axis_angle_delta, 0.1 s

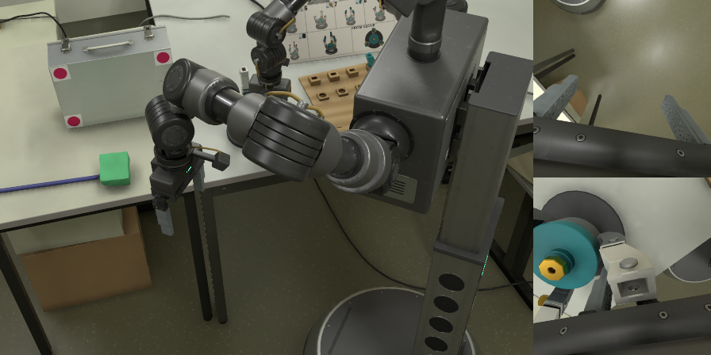R 508 -236 112, 0 0 -100, -99 -15 0, 25. L 359 456 483, 0 0 -100, 0 100 0, 110. Base. Camera -198 1213 1494, 32 -63 -71, -91 -42 -3

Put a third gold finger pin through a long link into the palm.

right position: 0.0 0.0 0.0; gripper: 2.8
left position: 0.0 -0.1 0.0
base: 0.0 0.0 0.0
